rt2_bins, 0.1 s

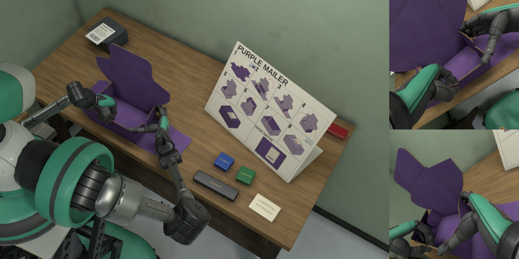R 460 -82 873, 13 98 -16, 98 -15 -10, 96, tips 19 -27 115, 21 120 116, 4 120 117, -12 121 113, -28 117 92. L 397 28 861, -20 3 -98, -96 19 20, 0, tips 17 -44 121, 21 -57 124, 5 -56 124, -12 -55 121, -28 -56 109. Base. Camera -241 -602 2103, 50 22 -84, 41 -91 0

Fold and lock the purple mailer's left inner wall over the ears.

0 127 128 127 127 125 129 0 128 128 128 129 127 127 128 128 128 128 128 128 128 128 128 128 128 128 128 128 128 254 128 128 128 128 128 128 128 128 128 128 128 128 128 128 128 128 128 128
